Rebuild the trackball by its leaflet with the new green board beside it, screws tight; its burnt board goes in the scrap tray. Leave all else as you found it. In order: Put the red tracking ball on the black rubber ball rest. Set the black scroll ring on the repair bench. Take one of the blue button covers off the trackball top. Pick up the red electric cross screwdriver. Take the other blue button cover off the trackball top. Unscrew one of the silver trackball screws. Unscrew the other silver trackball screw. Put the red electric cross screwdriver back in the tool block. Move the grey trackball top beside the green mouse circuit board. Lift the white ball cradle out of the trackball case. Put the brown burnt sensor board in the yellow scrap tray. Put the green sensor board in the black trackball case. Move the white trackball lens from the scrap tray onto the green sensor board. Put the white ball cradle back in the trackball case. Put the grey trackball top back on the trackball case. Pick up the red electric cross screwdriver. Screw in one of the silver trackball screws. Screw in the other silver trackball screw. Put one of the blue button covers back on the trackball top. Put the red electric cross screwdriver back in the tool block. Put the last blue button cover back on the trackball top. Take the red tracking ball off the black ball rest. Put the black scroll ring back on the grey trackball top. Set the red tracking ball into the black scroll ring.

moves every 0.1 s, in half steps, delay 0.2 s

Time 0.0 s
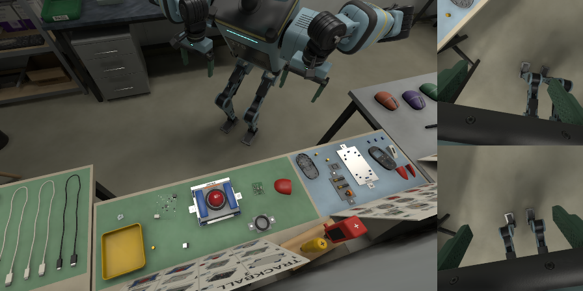C558 R485637419500600500417500556110e448598485 L575630383500600500417500556110e642588418

hold
R501494501e497510494 L500494500e500488506
R501478501e495518486 L501478501e500468511
R501462501e498512483 L501462501e498450516
R500456500e503502486 L499454501e497444514
R500460500e505496487 L500460500e495448510
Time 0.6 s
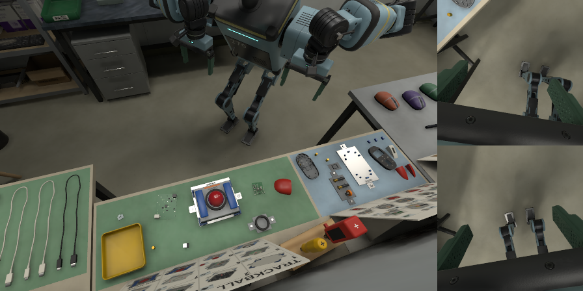C558 R486632420500600500417500556110e448600483 L576625384500600500417500556110e642582420

R499472499e505500490 L499472499e496460507
Re505510490 Le496478504
L499500499
hold
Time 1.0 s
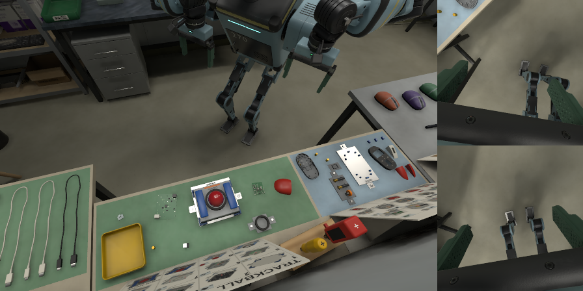C558 R485626419500600500417500556110e449600480 L575619384500600500417500556110e641574422

hold
R500500500
hold
L501500499
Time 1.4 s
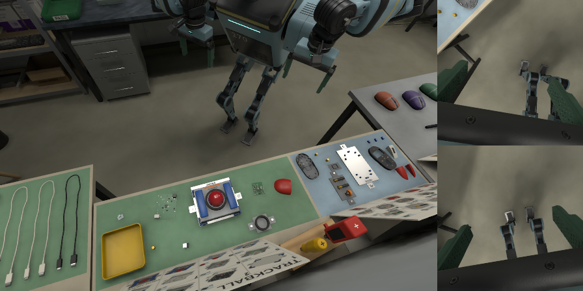C558 R485626419500600500417500556110e449601480 L575619383500600500417500556110e641574422

L506500500
L511500500501500501500
L517500501
L523502501503500503500e518506510
L527502502504500504500e522508512
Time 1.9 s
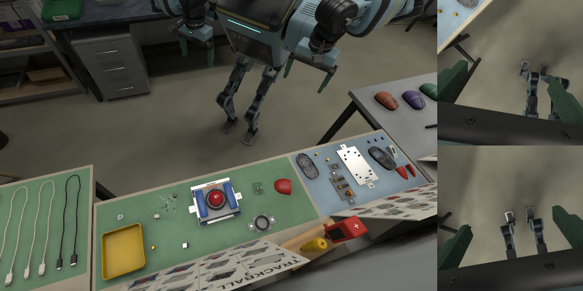C558 R485626419500600500417500556110e449601480 L577620383499600500417499556110e643575422

L531504504504502504500e527512511
L532506505504502504500e531516512
L537510507505502506500e532520514
R500500500 L538512508507504507500e535526514
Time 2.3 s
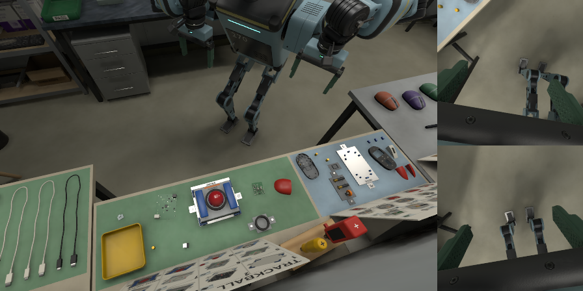C558 R485626419500600500417500556110e449601480 L583620384496600503418495557110e649578425

L538514511508506509500e536530513
L536516513510506510500e536534513
L533520515511508512500e536538513
L531524518511512512500e534542510
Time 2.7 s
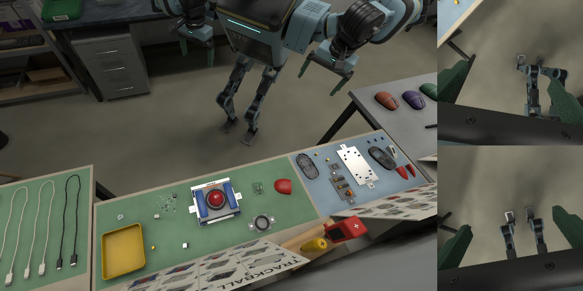C558 R485626419500600500417500556110e449601480 L591623386490599508420487559110e657584428

L526528522511514512500e534548507
L519530523511516515500e531552504
L512532524512520516500e527558499
L506534527514522517500e521560496
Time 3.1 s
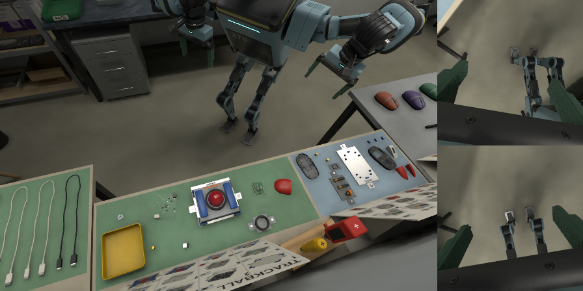C558 R485626419500600500417500556110e449601480 L597629390482597518428475564110e664595430

L499534528514526517500
L491532528512528519500e510562488
L483532529509532519500e503560483
L475530529508534520500e494558476
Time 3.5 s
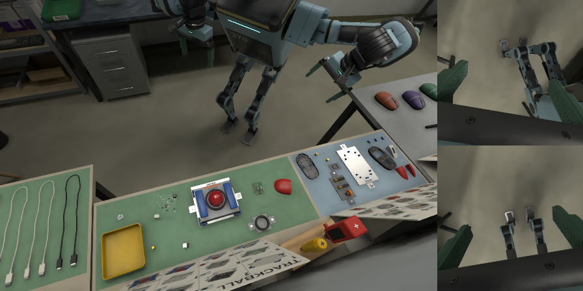C558 R485626419500600500417500556110e449601480 L597636396473591530445460573110e668608428

L469528526506534519500e488558470
L463526521505534517500e480558464
L457522516502534517500e473554460
Re500498503 L449520510499532517500e466546458
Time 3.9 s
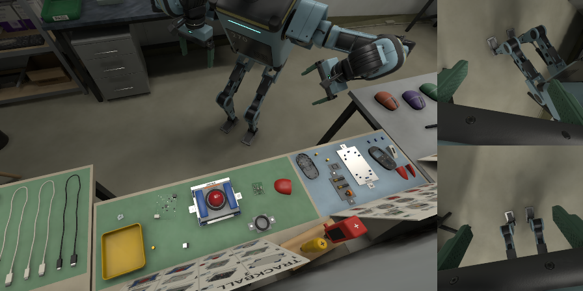C558 R485626419500600500417500556110e449601480 L591642402470585542471450581110e666620422

L443516504495530515500e462536456
L436512502491532514500e451530450
L434508499488530511500e445520450
L434506496488526508500e442508453
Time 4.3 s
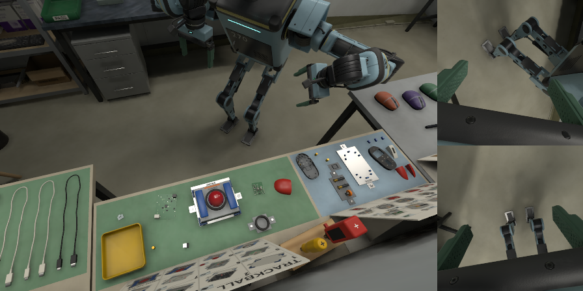C558 R485626419500600500417500556110e449600480 L580646404471583548497449586110e657629412

L434502496487524507500e442500456
L434498499483524505500e439492458
L436496502481524504500e440484463
L441494501480524502500e442476467
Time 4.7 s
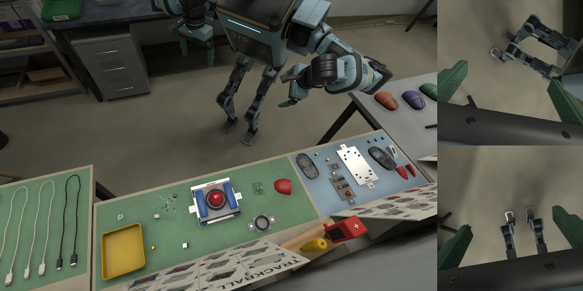C558 R485626419500600500417500556110e449601480 L566647403476586545517458589110e644629402

L443494501480524499500e439470470
L448490503479522498500e444462476
L452490501479520498500e445460480
L458490501477518496500e450460484
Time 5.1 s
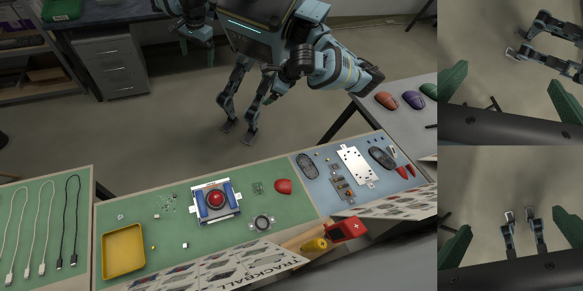C558 R485626419500600500417500556110e449600480 L553646403484592536534471590110e631623396

Re500498500 L460490502479518495500e454458489
L465488500479516495500e458456493
L469490499482514495500e463460496
L475490499482512495500e469462499
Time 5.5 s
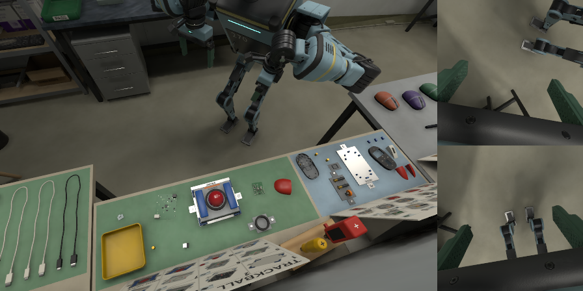C558 R485626419500600500417500556110e449600480 L544643404491597522545484588110e621614393

L479490498482510495500e472460502
L482490498485510495500e474468502
L484490498486508497500e479470504
L487494495489506497500e481476504
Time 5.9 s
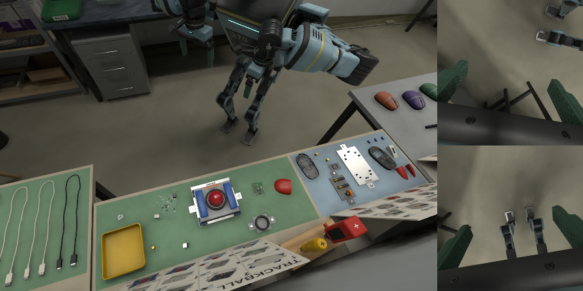C558 R485626419500600500417500556110e449600480 L538641403497599509552494585110e614606393

L490492495490504498500e487480504
L493496498493504498500e489486502
L497496500496502498500
hold
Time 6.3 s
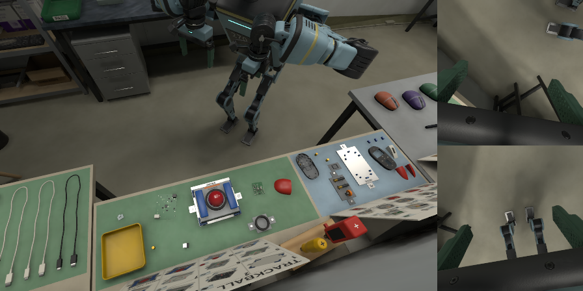C558 R485626419500600500417500556110e449600480 L536640402499600501556499583110e611602394

L500500500499500499500
hold
hold
hold
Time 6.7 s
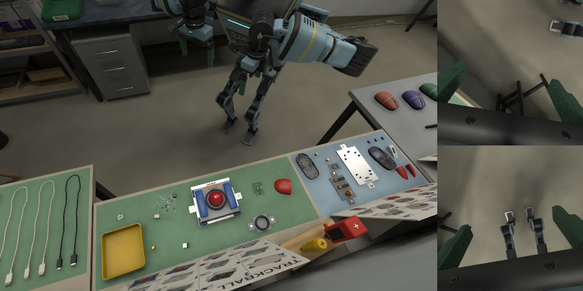C558 R485626419500600500417500556110e449600480 L536639402500600500556500583110e611601394

B501499501
B506497505
B512495512
B520491520
B527488526
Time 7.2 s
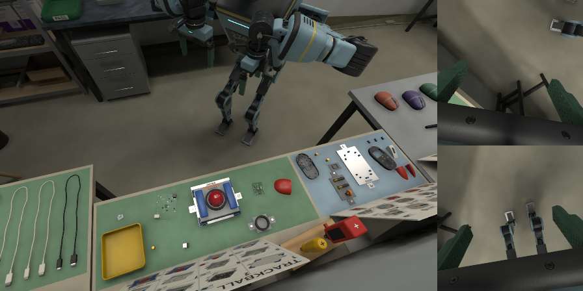C558 R485626418500600500417500556110e447600477 L536639402500600500556500583110e611601393

B533485532
B539483538
B545481544
B550479549
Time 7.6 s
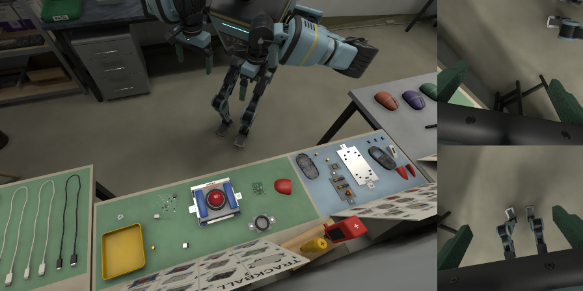C558 R483626405500600500413500548110e440600459 L535639393500600500548500587110e610601391

B554477553
B558475557
B562474560
B565474562
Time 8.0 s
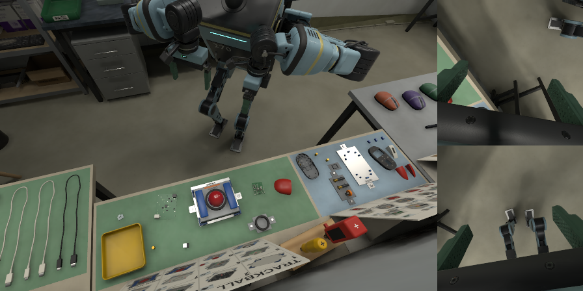C558 R482626381500600500406500535110e431600427 L535639377500600500535500594110e610601386

B566474563
B567473565
B567473565
B566473564
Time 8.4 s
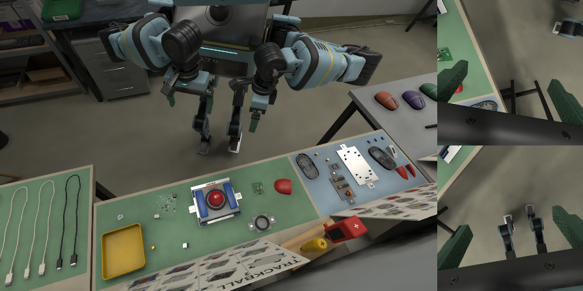C558 R486626352500600500401500517110e427600387 L538639358500600500517500599110e611601381

B565473563
B563474561
B560475558
B556477555
